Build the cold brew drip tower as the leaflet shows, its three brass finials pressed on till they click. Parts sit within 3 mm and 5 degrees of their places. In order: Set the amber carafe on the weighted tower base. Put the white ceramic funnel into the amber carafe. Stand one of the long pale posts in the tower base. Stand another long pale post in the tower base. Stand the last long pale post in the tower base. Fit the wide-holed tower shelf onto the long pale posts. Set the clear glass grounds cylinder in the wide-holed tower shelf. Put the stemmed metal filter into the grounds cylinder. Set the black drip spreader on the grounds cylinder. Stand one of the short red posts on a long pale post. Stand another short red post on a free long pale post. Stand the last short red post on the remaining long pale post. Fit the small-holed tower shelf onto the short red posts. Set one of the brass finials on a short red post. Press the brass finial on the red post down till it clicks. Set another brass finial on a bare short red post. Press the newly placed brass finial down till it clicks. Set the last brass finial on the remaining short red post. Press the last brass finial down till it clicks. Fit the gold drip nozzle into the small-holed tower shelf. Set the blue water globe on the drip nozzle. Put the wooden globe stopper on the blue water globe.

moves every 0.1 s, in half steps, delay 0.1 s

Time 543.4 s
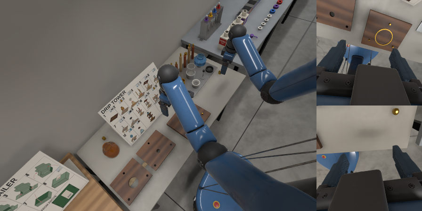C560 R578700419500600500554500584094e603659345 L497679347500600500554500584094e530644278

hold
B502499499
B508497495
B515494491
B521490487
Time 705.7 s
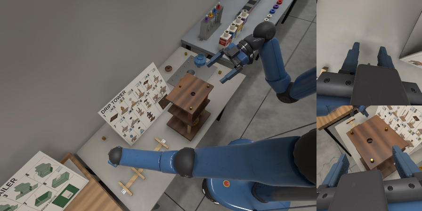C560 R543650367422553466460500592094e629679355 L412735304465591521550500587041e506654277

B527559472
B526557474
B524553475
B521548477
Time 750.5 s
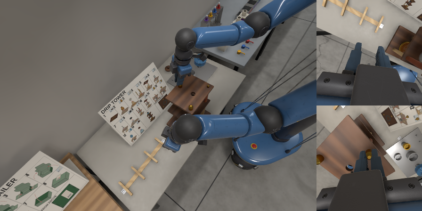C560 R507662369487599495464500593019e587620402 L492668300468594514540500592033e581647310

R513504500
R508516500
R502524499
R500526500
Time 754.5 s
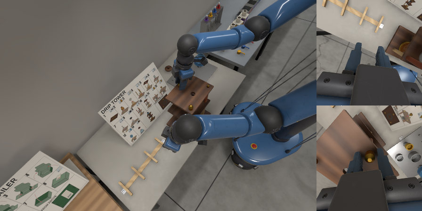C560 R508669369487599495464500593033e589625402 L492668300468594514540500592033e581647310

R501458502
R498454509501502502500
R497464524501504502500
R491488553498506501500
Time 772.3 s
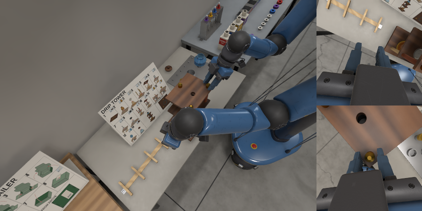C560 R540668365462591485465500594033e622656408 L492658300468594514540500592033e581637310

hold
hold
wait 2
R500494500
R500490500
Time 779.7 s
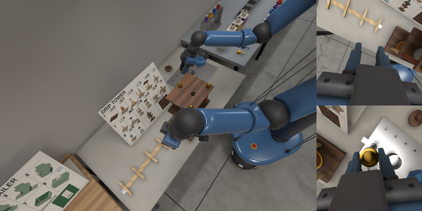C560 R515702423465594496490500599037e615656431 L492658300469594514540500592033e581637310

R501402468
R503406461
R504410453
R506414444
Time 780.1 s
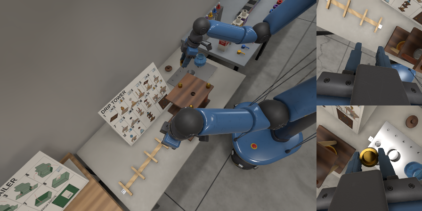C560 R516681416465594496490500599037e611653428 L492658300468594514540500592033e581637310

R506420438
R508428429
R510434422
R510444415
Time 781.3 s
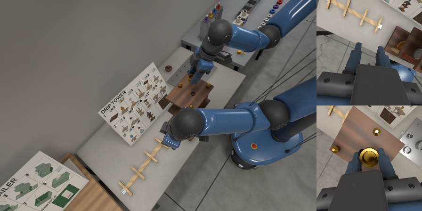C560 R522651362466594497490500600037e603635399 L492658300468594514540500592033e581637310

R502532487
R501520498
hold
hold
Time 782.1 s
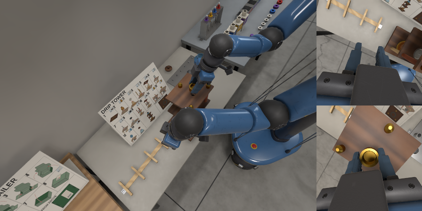C560 R522660358466594496490500599037e605637398 L492658300468594514540500592033e581637310

R501516502
R500524500
R502530499
R502528499
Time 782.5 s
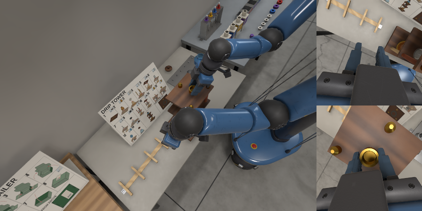C560 R522665358466594496490500599037e606638398 L492658300468594514540500592033e581637310

R502520499
R500508500
R500500500
hold
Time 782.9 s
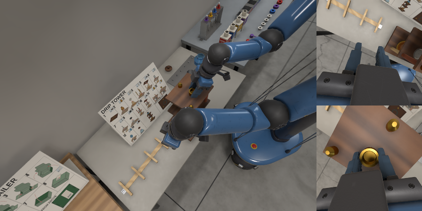C560 R522668358466594496490500599037e607640399 L492658300468594514540500592033e581637310

hold
R500500500500500500513
hold
hold
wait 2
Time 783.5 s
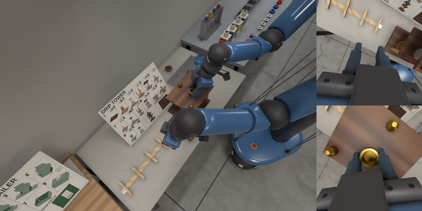C560 R522668358466594496490500599045e607640399 L492658300468594514540500592033e581637310

hold
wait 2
R500480500501500502517
R501460502
R503452511
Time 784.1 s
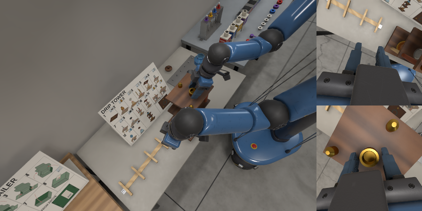C560 R522667358465594496490500599050e607639399 L492658300468594514540500592033e581637310

R508460527
R514478554
R520496582501500502500
R523510597
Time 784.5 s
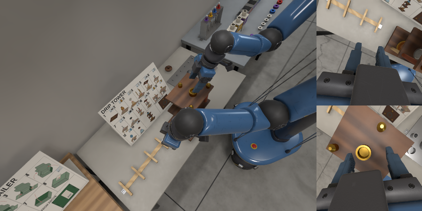C560 R524659364465593496490500599067e607640401 L492658300468594514540500592033e581637310

R524518599499500502500
R524524599499500504500
R523528597501500504500
R523530596501500504500
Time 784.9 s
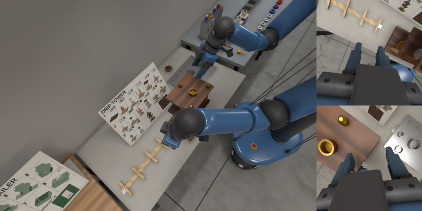C560 R529662386462592496490501599067e613652413 L492658300469594514540500592033e581637310

R524532593499500504500
R524534593
R523536596501500504500
R522538594
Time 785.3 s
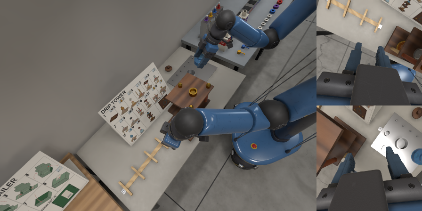C560 R535670409459591495489500599067e625662427 L492658300468594514540500592033e581637310

R523540591499500504500
R521542592500502506500
R521544592
R520546588501500504500
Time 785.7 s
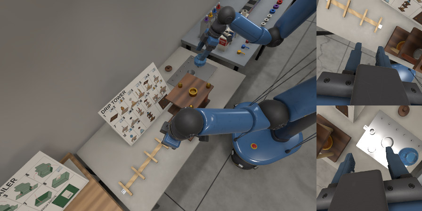C560 R540680430456589495490500599067e636667435 L492658300468594514540500592033e581637310

R520548588499500504500
R522552585499500504500
R520556582501500504500
R519562578501500504500
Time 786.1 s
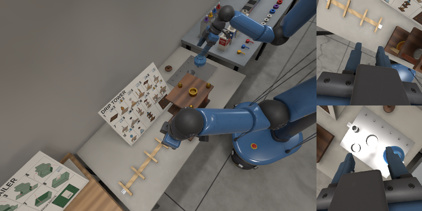C560 R544689447453588495489501599067e643669439 L492658300468594514540500592033e581637310

R518570572
R516578560501502504500
R512580547
R508574527501500502500
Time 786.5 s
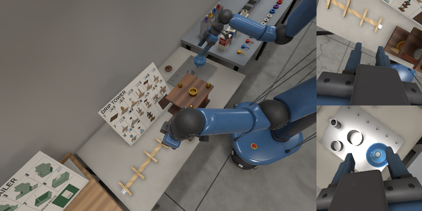C560 R547705463451587495490500599067e650670441 L492658300468594514540500592033e581637310

R503564510
R501552504
R500538500
R500520500
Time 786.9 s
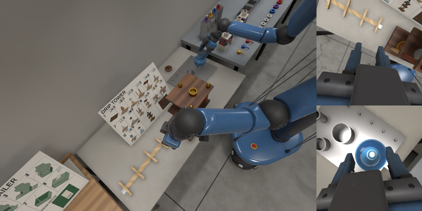C560 R548720467450587495490500599067e652671441 L492658300468594514540500592033e581637310

hold
hold
hold
R501500498500500500477
hold
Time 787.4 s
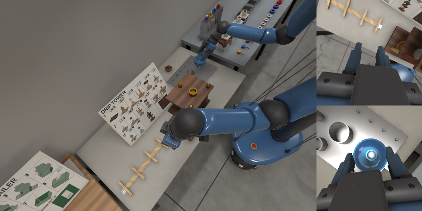C560 R548722467450587495490500599067e652671441 L492658300468594514540500592033e581637310

R500498500
hold
hold
hold
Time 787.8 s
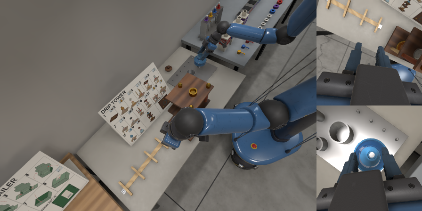C560 R548722467450587495490500599051e652671441 L492658300468594514540500592033e581637310

R500496500
R500482500500500500504
R500464500
R499446496
R499434490
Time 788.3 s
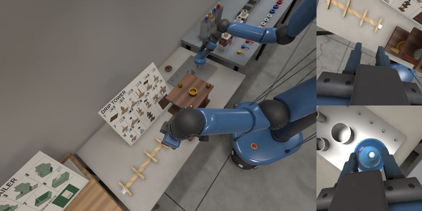C560 R548718467450587495490500599051e652671441 L492658300468594514540500592033e581637310

R494420475
R489410457
R487410443
R484418434
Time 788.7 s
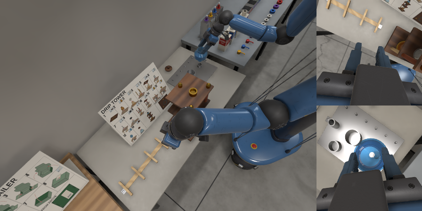C560 R547701461450587495490500599051e650670440 L492658300468594514540500592033e581637310

R482424428
R481426424
R481428422
R481432418
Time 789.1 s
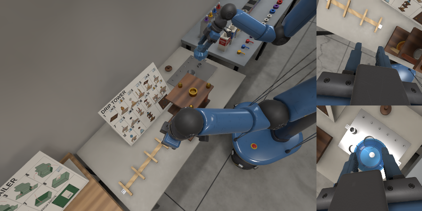C560 R543684446450587495490500599051e643669438 L492658300468594514540500592033e581637310

R481434416
R479436417
R479438417
R481440416
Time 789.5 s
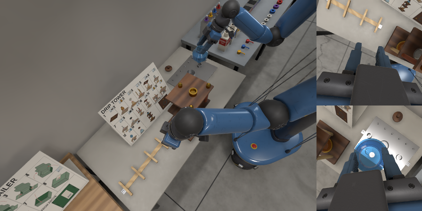C560 R539669427450587495490500599051e633666433 L492658300468594514540500592033e581637310

R480442414
R480442412
R480442412
R479444410
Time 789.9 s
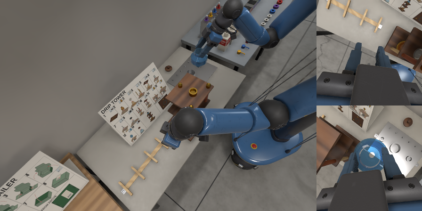C560 R534657408450587495490500599051e621659424 L492658300468594514540500592033e581637310

R479446410
R479448410
R479450408
R480452408
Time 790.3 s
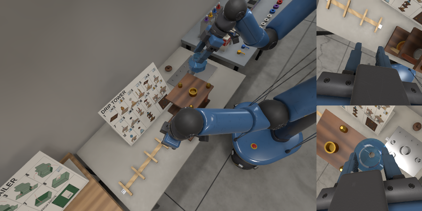C560 R529645388451587495490500599051e611650412 L492658300468594514540500592033e581637310

R480454406499500502500
R478460406
R482476420
R487494435
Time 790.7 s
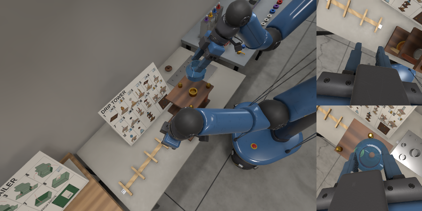C560 R524635367450586495490500600051e605638399 L492658300468594514540500592033e581637310

R493512462
R496522487
R499520498
hold
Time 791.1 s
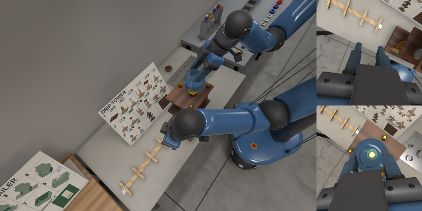C560 R522638357450586495490500599051e605635395 L492658300468594514540500592033e581637310

hold
hold
R502508501
R504518501
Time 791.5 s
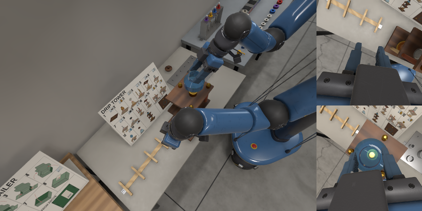C560 R522638357450586495490500599051e605635395 L492658300468594514540500592033e581637310

R502520501
R502516501
hold
R500500500
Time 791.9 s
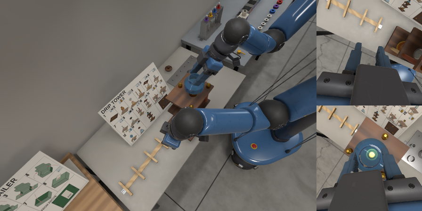C560 R522643358450586495490500599051e607638396 L492658300468594514540500592033e581637310

hold
hold
R502504499
R502510499
